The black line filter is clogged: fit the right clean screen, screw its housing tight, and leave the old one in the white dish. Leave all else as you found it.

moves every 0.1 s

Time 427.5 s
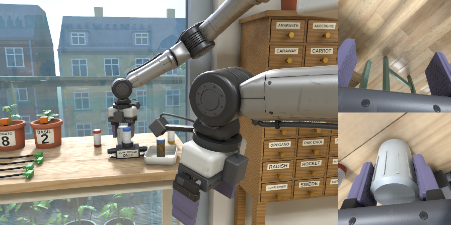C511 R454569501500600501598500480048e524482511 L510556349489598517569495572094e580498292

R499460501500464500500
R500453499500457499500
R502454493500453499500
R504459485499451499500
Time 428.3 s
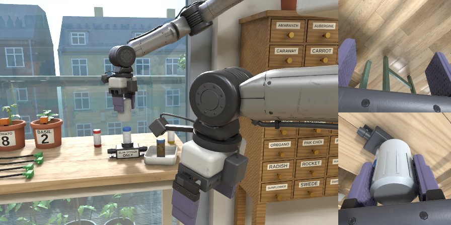C511 R459542486500600500543500590048e524462522 L510556349489598517569495572094e580498292

R508507470500461500500
R505519483500464500500
R502526492499468500500
R501528498499472500500
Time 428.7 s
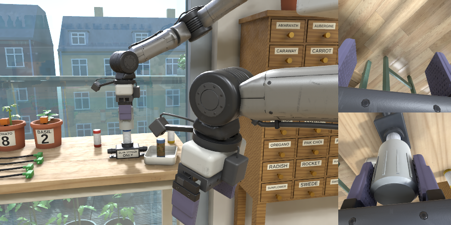C511 R461547477500600500495500600048e523468518 L510556349489598517569495572094e580498292

R500526500500476500500
R500522500500480501500
R500513500500488500500
hold
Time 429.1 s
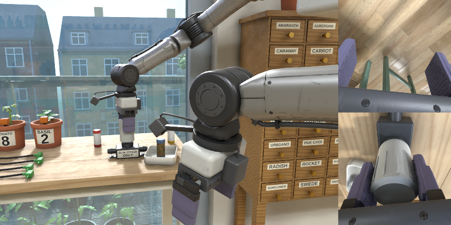C511 R461558477500600500462500592048e523473515 L510556349489598517569495572094e580498292

hold
hold
R501502500
R501504500
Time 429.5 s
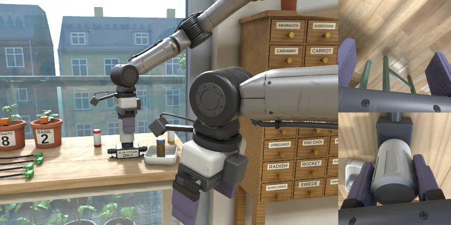C511 R461558477500600500461500592048e523474515 L510556349489598517569495572094e580498292

R500505500
R500505500
R500504500
R500503500500502500500
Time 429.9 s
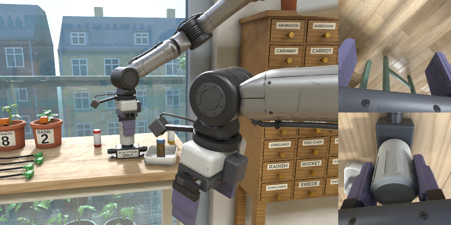C511 R461560477500600500462500592048e523475514 L510556349489598517569495572094e580498292

R500502500500516500500
R499501500500533500500
R499501500500545500500
R499501500501552500500
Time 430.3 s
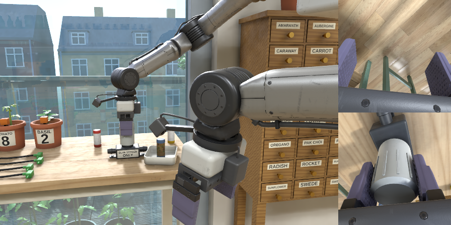C511 R462560477500600500493500600048e524476514 L510556349489598517569495572094e580498292

R499501500501556500500
R500501501501557500500
R500501501501557500500
R500501501501556500500
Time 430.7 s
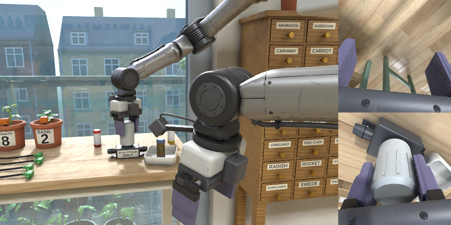C511 R461560476500600500568500573048e526479514 L510556349489598517569495572094e580498292

R500501501501556500500
R500501501500556500500
R500501501500555500500
R500501501500555499500
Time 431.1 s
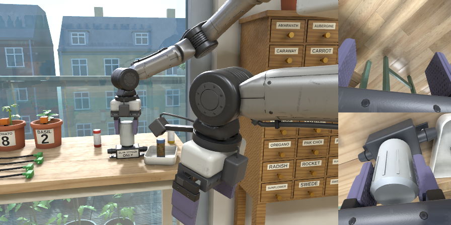C511 R461560476500600500599500488048e528483513 L510556349489598517569495572094e580498292

R501501501500556499500
R501501501500556500500e509515494
R501501501500556500500
R501501501500556499500
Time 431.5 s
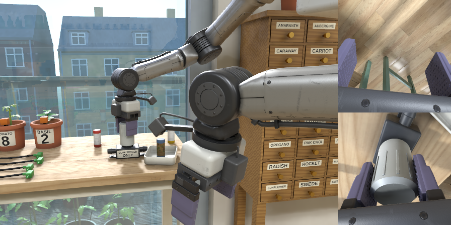C511 R461561476500600500558500419048e531489510 L510556349489598517569495572094e580498292

R501501500500556500500
R501501500500555500500
R501501500500555500500
R501501500500556500500
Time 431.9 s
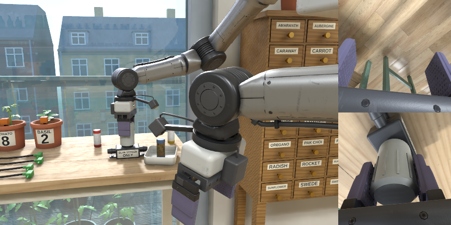C511 R461561477500600500479500402048e535495507 L510556349489598517569495572094e580498292

R501501500500556500500
R501501500500556500500
R501501500500555500500
R501501499500555500500
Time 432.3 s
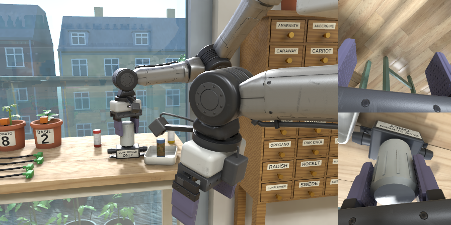C511 R461561477500600500413500450048e539503500 L510556349489598517569495572094e580498292

R501501499500555500500
R501501499500556500500
R501501499500556500500
R500501499500555500500
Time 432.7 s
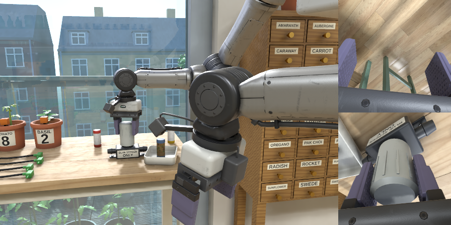C511 R461561477500600500405500530048e542511490 L510556349489598517569495572094e580498292

R500501499500555500500e504515474
R500501499500554500500
R500501499500546500500
R500501500500535501500
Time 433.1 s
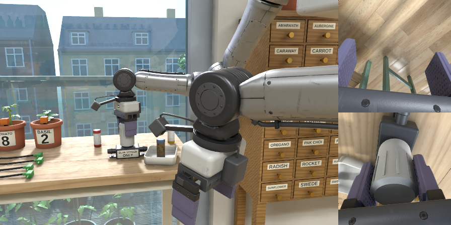C511 R462561477501600500453500588048e543517479 L510556349489598517569495572094e580498292

R500501500500520500500e500506483
R500501500500507500500
hold
hold
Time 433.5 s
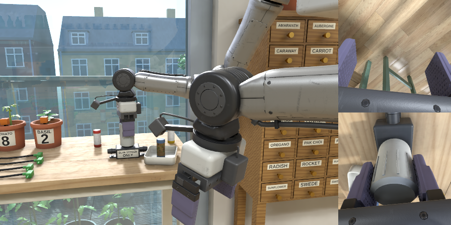C511 R462561477500600500470500595048e543518475 L510556349489598517569495572094e580498292

R500501500500499500512
hold
hold
hold
hold
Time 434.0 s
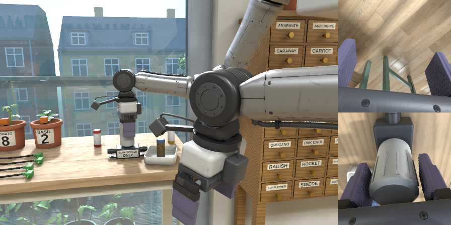C511 R462561477501600500470500595060e543518475 L510556349489598517569495572094e580498292

hold
R499499500500497501500
R499499500500484501500
R500500500500468500500
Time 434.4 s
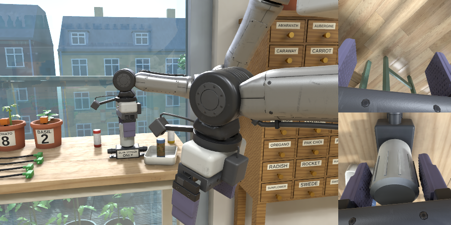C511 R461561477500600500460500592060e543518476 L510556349489598517569495572094e580498292

R500500500500455500500
R500499500500448500500e498486530
R500499500500445500500
R500499501500444500500
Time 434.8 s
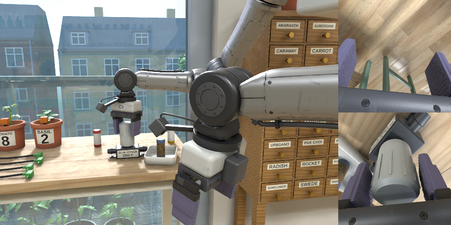C511 R461561477500600501409500541060e542512488 L510556349489598517569495572094e580498292

R500500500499445500500
R500499500499445500500
R500499500500445500500
R500499500500444500500
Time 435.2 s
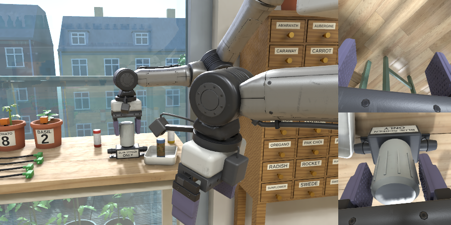C511 R461561477500600500408500460060e540505498 L510556349489598517569495572094e580498292

R500500500500444500500
R500500500500445500500
R500500500500445500500
R499500500500445499500
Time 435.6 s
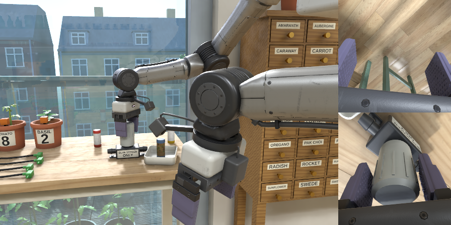C511 R462561477500600500468500405060e536498505 L510556349489598517569495572094e580498292

R499500500500445499500
R500499500499445500500
R500499500499445500500
R500500500500444500500
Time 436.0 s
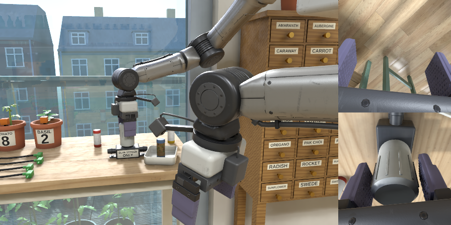C511 R462561477500600500539500408060e532490510 L510556349489598517569495572094e580498292

R500500500500445500500
R500500500500445500500
R500500500500444500500
R500500500500444500500
